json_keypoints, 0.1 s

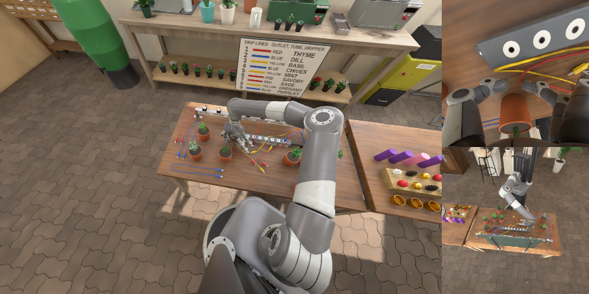R 438 415 30, -17 -11 -98, 10 -99 9, 24, tips 0 -25 158, 30 125 157, 0 22 160, -30 123 159. Base. Head 35 61. Camera -6 195 858, 40 28 -87, 57 -82 0
{"arm": {"points": [459.2, 428.2, 147.6, 436.0, 436.9, 28.1, 440.4, 393.8, 32.1], "thumb": [0.0, -24.6, 157.6], "index": [30.3, 124.8, 156.9], "middle": [0.0, 22.2, 159.9], "ring": [-30.3, 122.6, 158.9]}, "base": [0.0, 0.0, 0.000], "head": [0.612, 1.061]}

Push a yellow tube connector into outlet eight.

{"arm": {"points": [467.4, 409.5, 161.8, 441.2, 418.2, 43.0, 443.3, 375.2, 47.3], "thumb": [0.0, -24.8, 157.7], "middle": [0.0, 22.3, 159.9], "ring": [-30.3, 126.2, 155.3]}, "base": [0.1, 0.0, 0.000]}
